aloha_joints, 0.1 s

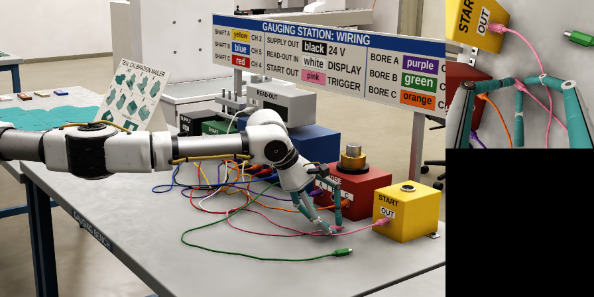R joints 107 54 -94 37 -80 58 -14, 856 -582 864, 56 -4 -83, -82 7 -56, 21, tips 0 -17 199, 16 7 198, -15 7 199. Torso joints 185. Base. Camera 98 -1719 1447, 38 88 -28, 92 -40 -1
[1.871, 0.935, -1.634, 0.639, -1.404, 1.018, -0.252, 0.12, 0.000, -0.017, 0.199, 0.016, 0.007, 0.198, -0.015, 0.007, 0.199, 0.185, 0.000, 0.000, 0.000]

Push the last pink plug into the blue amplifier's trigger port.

[1.859, 0.929, -1.632, 0.628, -1.398, 1.012, -0.262, 0.09, 0.000, -0.013, 0.199, 0.014, 0.008, 0.200, -0.012, 0.007, 0.200, 0.185, 0.000, 0.000, 0.000]
